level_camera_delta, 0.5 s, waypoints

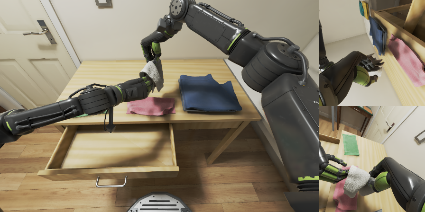R -37 299 503, -4 100 -6, -88 -1 47, 4, tips 14 29 124, 22 48 125, 3 49 126, -13 47 122, -28 49 109. L -85 370 419, -6 48 88, -100 0 -7, 26, tips 15 -27 124, 21 -67 125, 4 -67 126, -12 -68 122, -28 -70 109. Base. Head 0 49. Camera 1346, 0 75 66, 100 0 0

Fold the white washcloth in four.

R500501499500500500496t506536484i497480490m502488493r500500500l500500500 L501504506500500500499t500500501i500500500m500500500r500500500l500500500 B500500500 E500500
